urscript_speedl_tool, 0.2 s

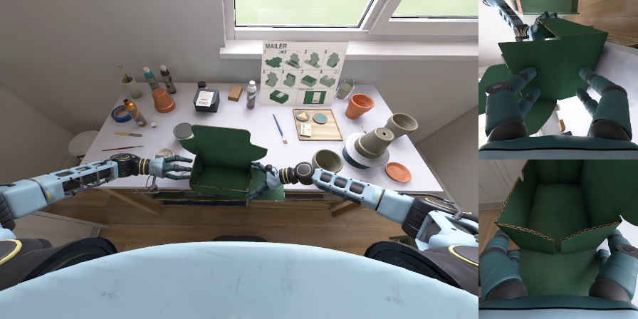R 45 621 262, -86 50 9, 11 1 99, 112, tips 19 -76 126, 19 75 125, -19 73 127, -19 -72 127. L -202 563 286, 95 31 9, -32 95 4, 62, tips 19 38 131, 19 -40 131, -19 -38 131, -19 38 131. Base. Head 1 59. Camera 1396, 0 86 51, 100 0 0

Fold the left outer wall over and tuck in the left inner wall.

speedl(in_tool([0.000, 0.000, 0.000, 0.00, 0.00, 0.00]), a=5) # right
rq_move(0) # right
set_thumb([0.000, 0.000, 0.000]) # right
set_index([0.000, 0.000, 0.000]) # right
set_middle([0.000, 0.000, 0.000]) # right
set_ring([0.000, 0.000, 0.000]) # right
speedl(in_tool([0.012, -0.015, 0.046, -0.12, -0.06, 0.03]), a=5) # left
rq_move(159) # left
set_thumb([0.000, -0.036, -0.007]) # left
set_index([0.000, 0.061, -0.008]) # left
set_middle([0.000, 0.056, -0.010]) # left
set_ring([0.000, -0.056, -0.010]) # left
set_base([0.000, 0.000, 0.00])
set_head([0.00, 0.00])
